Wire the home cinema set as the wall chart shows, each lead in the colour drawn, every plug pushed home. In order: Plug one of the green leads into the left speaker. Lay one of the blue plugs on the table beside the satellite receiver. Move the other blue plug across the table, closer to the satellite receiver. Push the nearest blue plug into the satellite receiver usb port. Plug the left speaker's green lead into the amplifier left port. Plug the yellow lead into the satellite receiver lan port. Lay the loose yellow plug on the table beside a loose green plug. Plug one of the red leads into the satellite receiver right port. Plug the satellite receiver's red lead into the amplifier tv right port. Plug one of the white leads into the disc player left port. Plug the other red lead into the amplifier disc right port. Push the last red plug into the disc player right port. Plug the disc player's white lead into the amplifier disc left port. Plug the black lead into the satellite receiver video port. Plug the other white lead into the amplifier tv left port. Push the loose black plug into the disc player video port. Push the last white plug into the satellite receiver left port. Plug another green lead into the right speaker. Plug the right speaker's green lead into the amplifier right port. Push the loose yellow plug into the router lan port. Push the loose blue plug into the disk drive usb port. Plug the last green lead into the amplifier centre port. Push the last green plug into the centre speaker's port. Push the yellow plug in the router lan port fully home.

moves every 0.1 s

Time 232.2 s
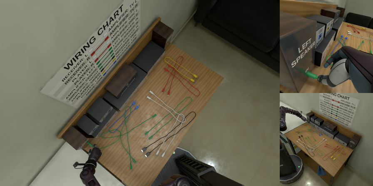C575 R424788234460587530560500580012t512522605i513556605m505536561r491534555l482533550e477716170

R502499500t500498500i500503500m500501501
R508499505
R515498511500502500500
R523497518500505500500
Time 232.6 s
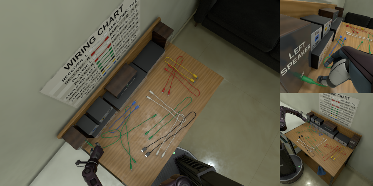C575 R428788238461587531562500578015t512520605i513559605m505537562r491534555l482533550e477715170

R529496524500509500500
R534496528500514500500
R536496530500517500500
R535497529500517500500
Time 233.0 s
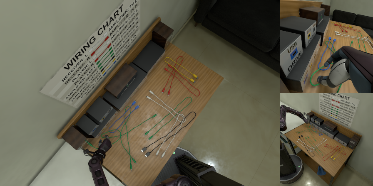C575 R443786250468587538577500564016t512520605i513559605m505537562r491534555l482533550e476712175

R534498527500517500500
R533498526500518500500e496497522
R531499525500518500500e496499524
R530499525500518500500e496501525
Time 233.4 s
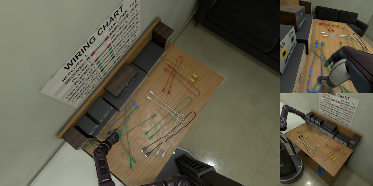C575 R457786262479587545591501542016t512520605i513559605m505537562r491534555l482533550e475711183

R530499525500518500500e497502525
R530500525501517499500e497504527
R530500525501517499500e498505528
R530501526500518500500
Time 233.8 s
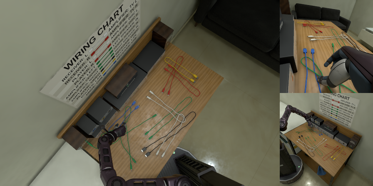C575 R470786273492587549599500516016t512520605i513559605m505537562r491534555l482533550e474712194

R531502526500518500500
R533503528500517500500
R534504529500517500500
R533505529500515500500
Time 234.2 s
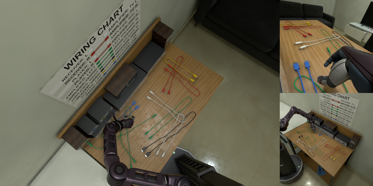C575 R484788286505587549599500490016t512520605i513559605m505537562r491534555l482533550e475715209

R530507527500513500500
R521511521501510500500
R512513515501507500500
R505508506
